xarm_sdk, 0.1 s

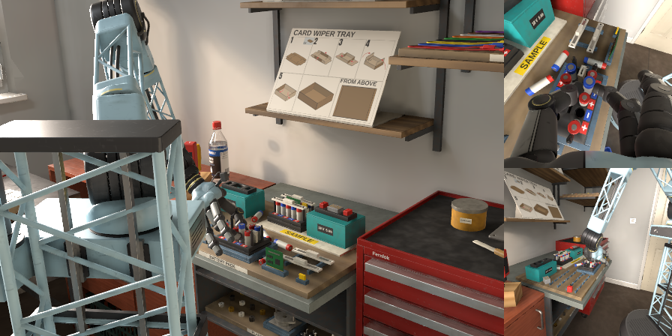R 589 -104 946, -26 -71 -65, -95 31 4, 12, tips 0 -18 175, 30 95 176, 0 17 178, -30 95 176. Base. Camera -934 -416 1633, 94 16 -31, 16 -99 -4
arm.set_servo_cartesian([588.9, -104.3, 945.6, 176.7, -49.2, -105.6])
arm.set_gripper_position(64)
arm.move_thumb(0.0, -18.3, 175.4)
arm.move_index(30.3, 95.1, 176.4)
arm.move_middle(0.0, 16.5, 177.9)
arm.move_ring(-30.3, 94.8, 176.4)
base.move(0.0, 0.0, 0.0)

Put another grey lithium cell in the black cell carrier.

arm.set_servo_cartesian([588.5, -104.2, 940.5, 176.7, -49.2, -105.6])
arm.set_gripper_position(1)
arm.move_thumb(0.0, -1.8, 168.3)
arm.move_index(30.3, 95.5, 176.1)
arm.move_middle(0.0, -9.6, 165.3)
arm.move_ring(-30.3, 95.1, 176.3)
